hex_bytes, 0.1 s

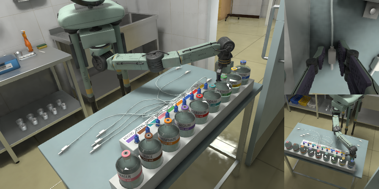R 393 645 1046, 5 100 6, -79 0 61, 26. Base. Camera 666, -6 53 84, 99 12 0

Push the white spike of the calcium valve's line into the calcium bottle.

800800800800800800FFF800800800
